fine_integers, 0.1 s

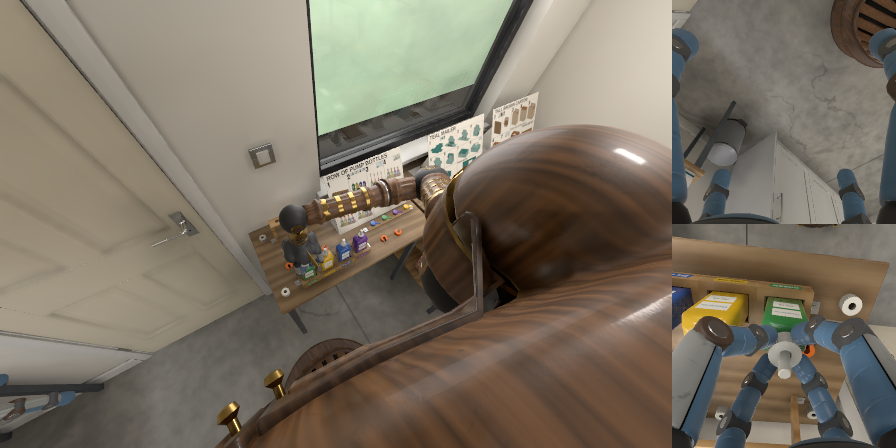R 459 -154 951, 0 0 -100, 69 72 0, 27, tips 0 -23 178, 24 -1 179, 0 24 179, -23 1 179. L 366 515 1193, 0 0 -100, 0 -100 0, 195, tips 0 110 179, 110 0 179, 0 -110 179, -110 0 179. Base. Head -35 55. Camera 93 -40 1737, 47 -33 -82, -57 -82 0
45924,-15376,95135,-11707,-29140,56,2696,0,-2262,17822,2380,-79,17914,-9,2395,17864,-2264,55,17876,36557,51528,119349,31389,9,-17,19540,0,10976,17883,10984,0,17878,-2,-10983,17879,-10982,0,17879,0,0,0,-6075,9631

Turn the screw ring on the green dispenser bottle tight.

45919,-15310,95086,-18063,-25660,53,1236,0,-1559,17484,983,178,17215,-73,1115,17234,-1049,-12,17260,36568,51554,119345,31398,13,-11,19540,0,10976,17883,10984,0,17878,-2,-10983,17879,-10982,0,17879,8,-5,3,-6068,9632
